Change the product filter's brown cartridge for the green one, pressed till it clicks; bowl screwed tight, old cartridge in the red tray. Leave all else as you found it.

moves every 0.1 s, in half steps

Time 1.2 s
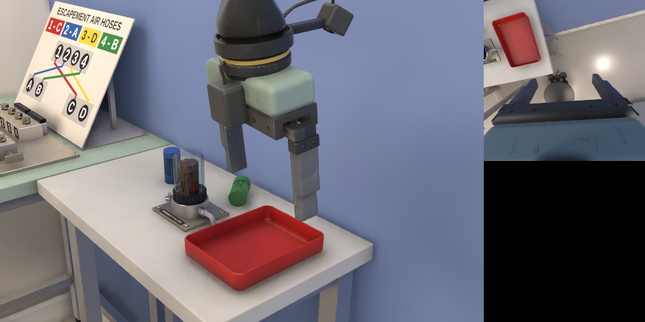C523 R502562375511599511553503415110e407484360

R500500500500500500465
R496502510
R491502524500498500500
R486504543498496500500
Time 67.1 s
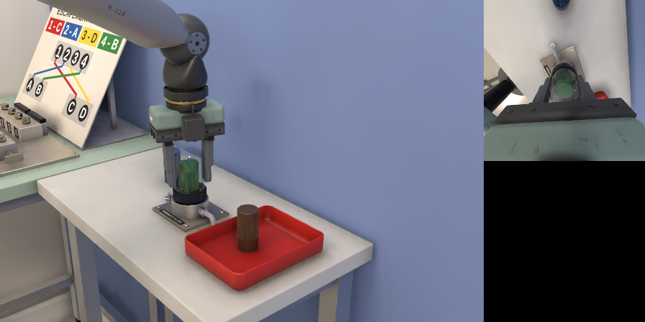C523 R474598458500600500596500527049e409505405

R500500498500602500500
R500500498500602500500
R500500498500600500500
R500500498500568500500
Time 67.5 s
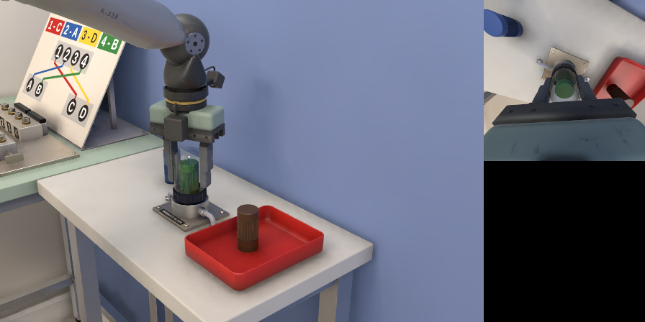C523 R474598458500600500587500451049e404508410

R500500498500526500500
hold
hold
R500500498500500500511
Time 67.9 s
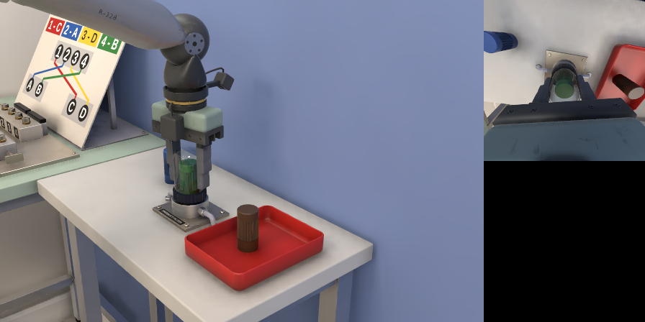C523 R474598458500600500581500441049e403508410

hold
R500500500500498500500
hold
R500500500500482500500
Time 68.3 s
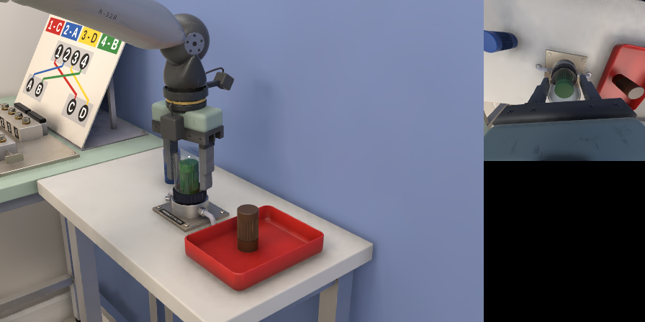C523 R474598458500600500581500441060e403508410

R500500500500442500500
R500500500500410500500
R500500500500400500500
R500500500500398500500
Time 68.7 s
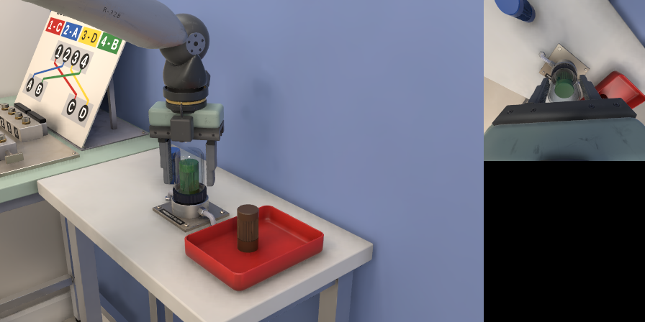C523 R474598458500600500600500496060e407506407

R500498500500398500500
R500500500500398500500
R500500500500398500500
R500500500500398502500
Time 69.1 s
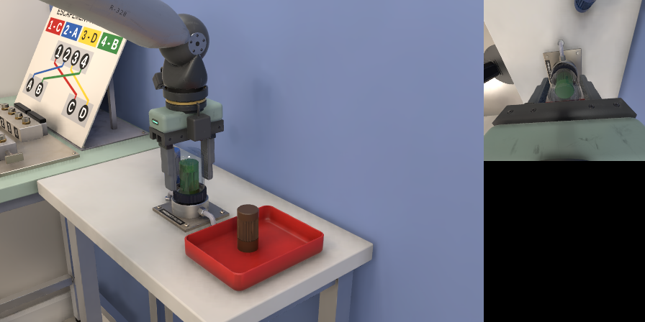C523 R474598458500600500573500569060e411504402

R500500500500398502500
R500500500500398500500
R500498500500398500500
R500500500500398500500
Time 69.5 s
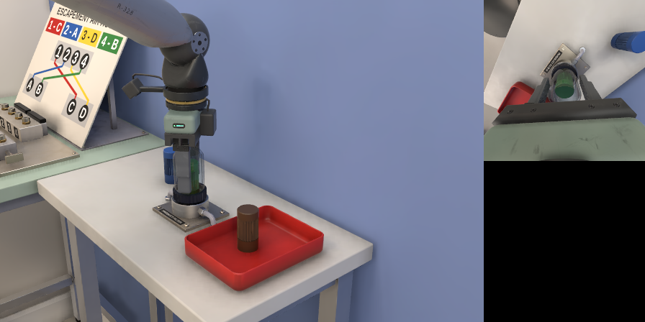C523 R474598458500600500502500600060e416503398

R500500500500398500500
R500500500500398500500
R500500500500398500500
R500500500500398500500
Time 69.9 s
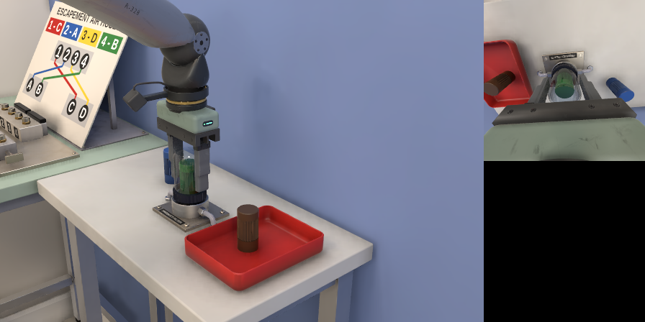C523 R474598458500600500430500572060e420503395

R500500500500398500500
R500500500500398500500
R500500500500398500500
R500500500500398500500
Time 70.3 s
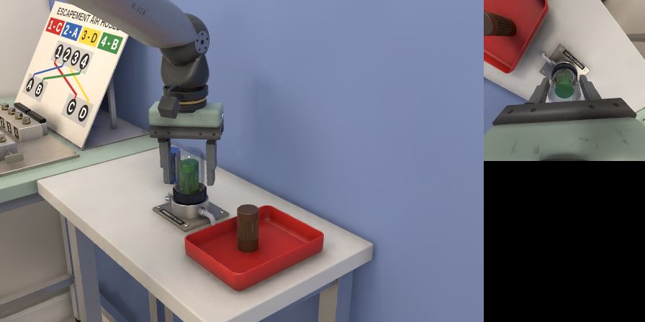C523 R474598458500600500401500510060e425503391

R500500500500398500500
R500500500500398500500
R500500500500398500500
R500500500500398500500
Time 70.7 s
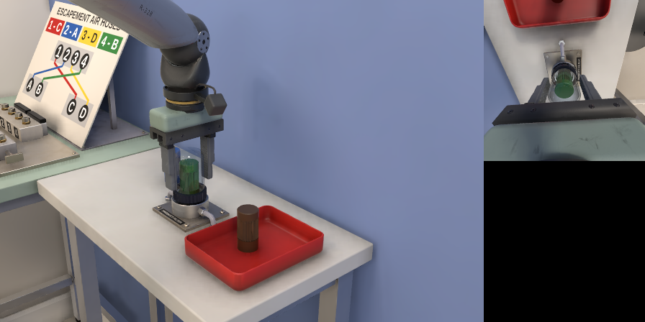C523 R474598458500600500430500429060e429504387

R500500500500398500500
R500500500500398500500
R500500500500398500500
R500500500500398500500e518504489
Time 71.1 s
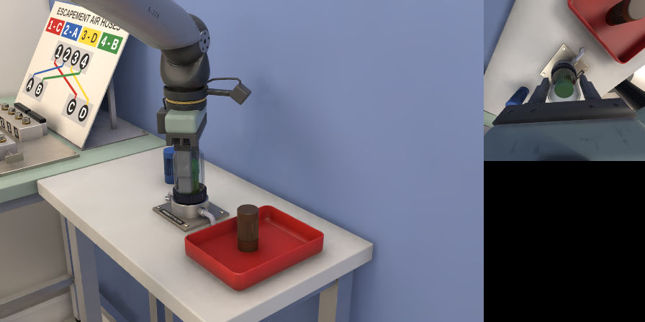C523 R474598458500600500501500400060e434505384

R500500500500398500500
R498500500500398500500
R500502500500398500500
R500500500500414500500
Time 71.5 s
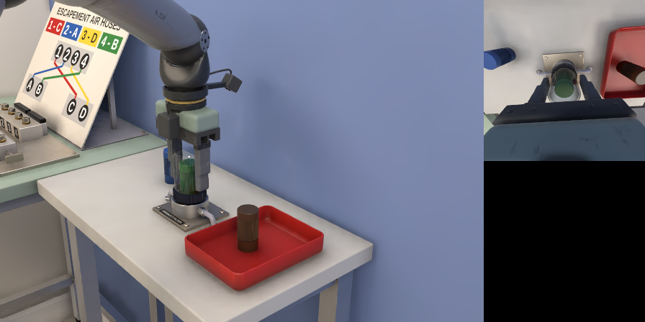C523 R474598458500600500572500431060e439507381

R500500500500456500500
R500500500500488500500
hold
hold
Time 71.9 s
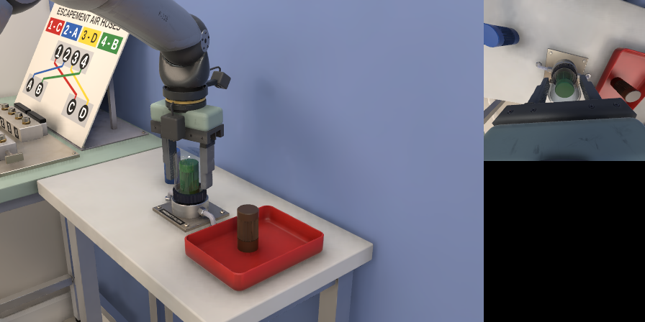C523 R474598458500600500585500447060e440507380

R500500500500500502460
R500500500500500500460
R500500500500502500490
R500500500500502500490
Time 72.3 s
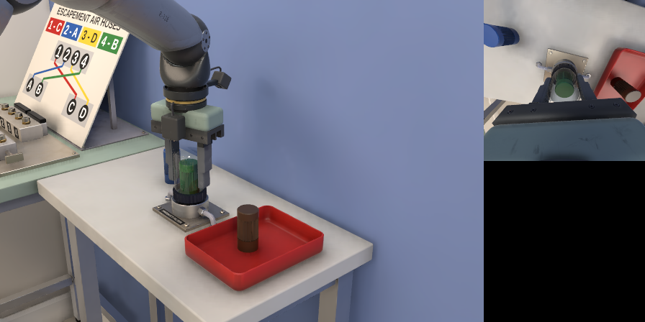C523 R474598458500600500584500446049e440507380

R500500500500516500490
R500500500500556500500
R500500500500590500500
R500500500500600500500
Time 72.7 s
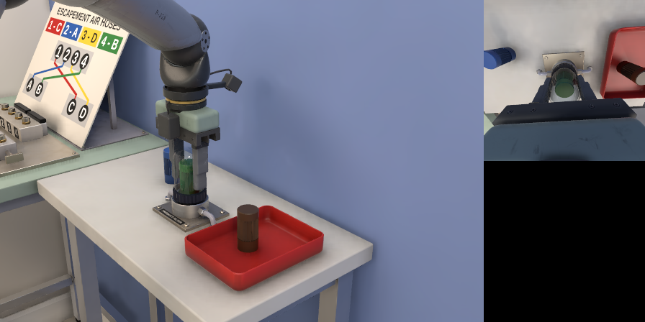C523 R474598458500600500557500418049e438506382

R500500500500602500500
R500500500500602500500
R502500500500602500500
R502500500500602500500
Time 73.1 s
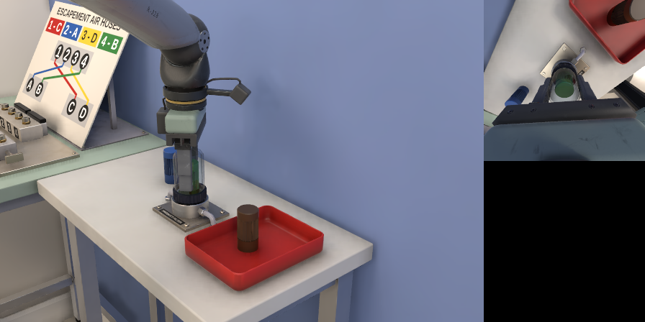C523 R474598458500600500483500402049e433504385

R502500500500602500500
R500500498500602500500
R500500498500602500500
R500500498500602500500
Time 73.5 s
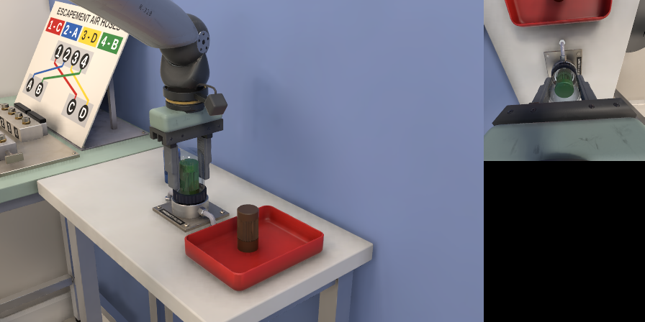C523 R474598458500600500418500443049e428503389

R502500498500602500500
R500500498500602500500
R500500498500602500500
R500500498500602500500
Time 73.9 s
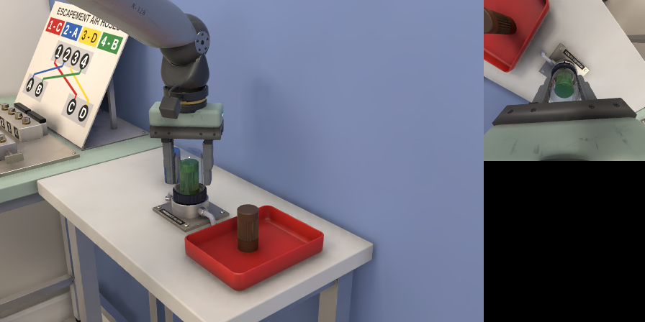C523 R474598458500600500402500518049e424503392

R500500498500602500500
R500500498500602500500
R500500498500602500500
R500500498500602500500
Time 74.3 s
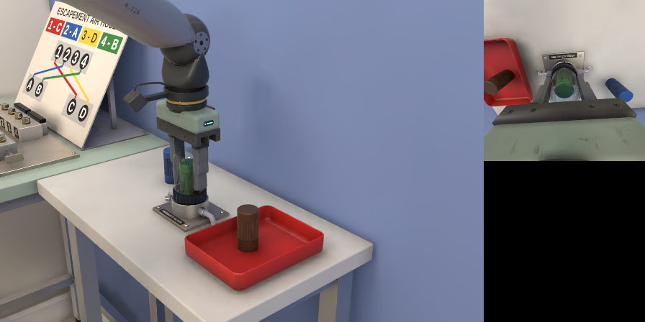C523 R474598458500600500444500583049e419503396

R500500498500602500500
R500500498500602500500
R500500498500602500500
R500500500500602500500
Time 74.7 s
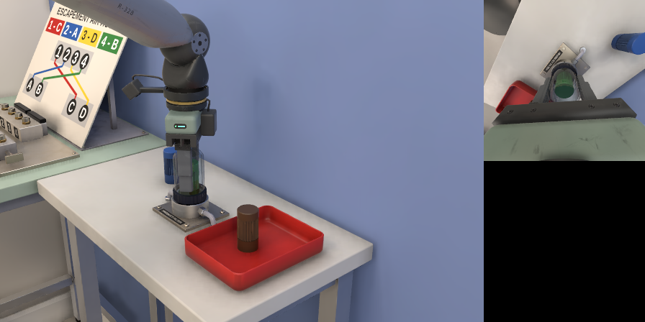C523 R474598458500600500519500598049e415503399

R500500500500600500500
R500500500500602500500
R500500500500602500500
R500500500500602500500
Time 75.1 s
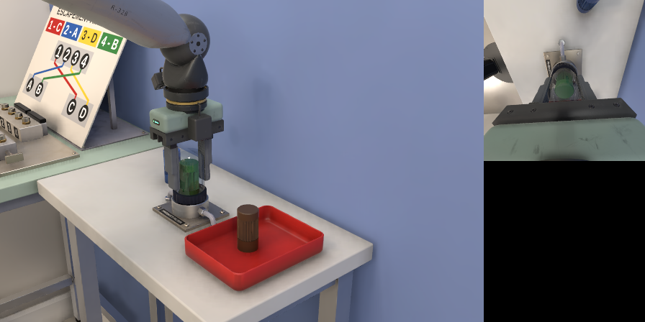C523 R474598458500600500583500556049e411505403

R500500500500598500500
R500500500500588500500
R500500500500576500500e481512519
R500500500500564500500
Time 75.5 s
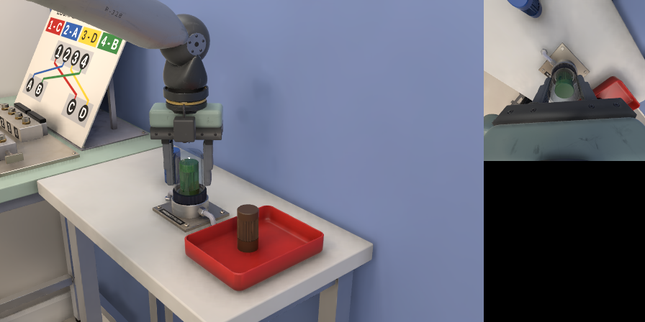C523 R474599458500600500600500491049e406507407

R500500500500554500500
R502500500500546500500
R502500500500538500500
R502500500500532500500
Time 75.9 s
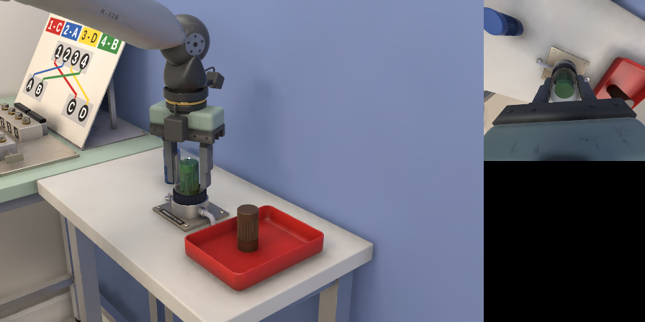C523 R474599458500600500591500458049e404508409

R502500500500526500500
R500500500500496500500
R500500500500486500500
hold
